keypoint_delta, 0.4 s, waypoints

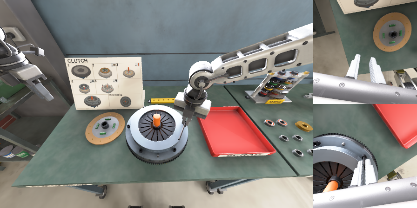R 121 353 251, 0 100 0, 89 0 -46, 5. L -419 258 298, 0 100 0, 94 0 -34, 24. Base. Head 0 45. Camera 491, 0 71 71, 100 0 0

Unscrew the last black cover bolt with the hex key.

R505500500504500480495500521 L500500500 B500500500
